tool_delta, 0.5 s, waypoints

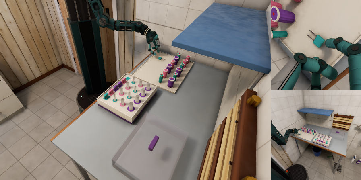R 199 561 1044, 48 82 -31, -68 57 45, 43, tips 0 30 106, 26 15 153, -26 15 153. Base. Camera 1468, 3 68 73, 100 -4 0

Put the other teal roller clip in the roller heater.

R497500542500500499499t500500499i500500501m500500500
